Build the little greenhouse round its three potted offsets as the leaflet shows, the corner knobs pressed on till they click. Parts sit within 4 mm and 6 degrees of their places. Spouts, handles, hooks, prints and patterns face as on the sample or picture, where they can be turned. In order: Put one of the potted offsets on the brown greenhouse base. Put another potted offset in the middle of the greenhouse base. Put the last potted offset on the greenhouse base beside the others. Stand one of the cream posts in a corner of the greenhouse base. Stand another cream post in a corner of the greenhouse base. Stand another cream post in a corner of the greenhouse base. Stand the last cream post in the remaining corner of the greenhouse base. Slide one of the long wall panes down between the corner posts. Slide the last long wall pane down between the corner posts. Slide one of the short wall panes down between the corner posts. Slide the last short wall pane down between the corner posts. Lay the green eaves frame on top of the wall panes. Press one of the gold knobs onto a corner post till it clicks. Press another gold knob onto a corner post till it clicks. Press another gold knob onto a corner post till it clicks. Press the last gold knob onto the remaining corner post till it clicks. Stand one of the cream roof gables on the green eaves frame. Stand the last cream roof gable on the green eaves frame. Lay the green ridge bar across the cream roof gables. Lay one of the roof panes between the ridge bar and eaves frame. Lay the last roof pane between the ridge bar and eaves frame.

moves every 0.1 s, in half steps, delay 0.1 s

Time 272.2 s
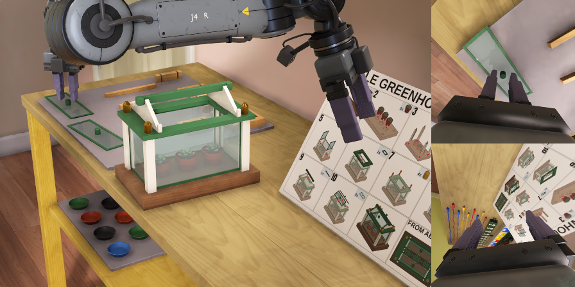C525 R557611502535592485539500592094e458561470 L401668680501600500598499479028e414524688

L500504500
hold
L500500500500500500472
hold
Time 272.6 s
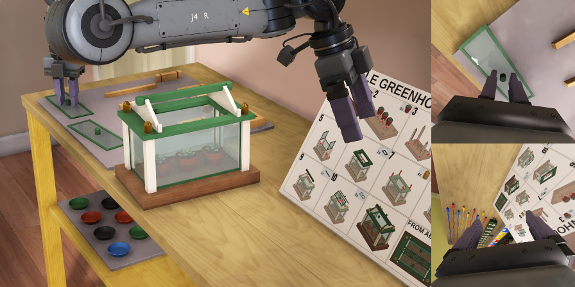C525 R557611502535592485539500592094e458561470 L401670680501600500598499479028e414526687

hold
hold
hold
hold
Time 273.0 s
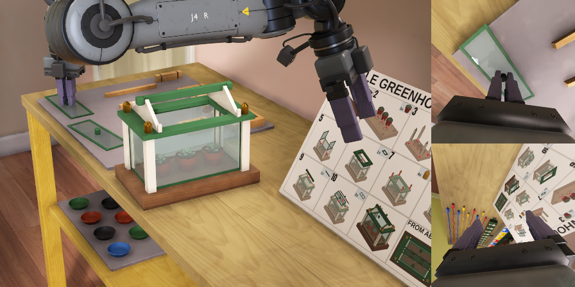C525 R557611502535592485539500592094e458561470 L401670680501600500598499479013e413526687

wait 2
L503482497499498502500
L509462491499496502500
L526456472495490502500
L543460449490482502500
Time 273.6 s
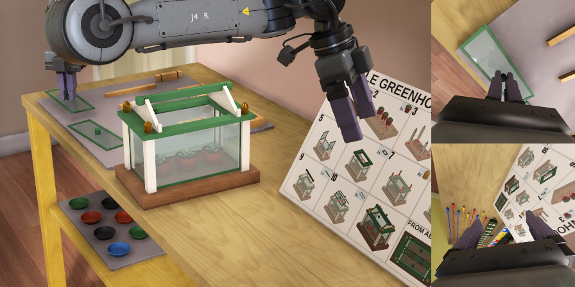C525 R557611502535592485539500592094e458561470 L402665679499600499598500481013e414522690

L560460428488474503500
L568458416486470502500e524476520
L572458412483466503500e521480516
L574460413480462504500
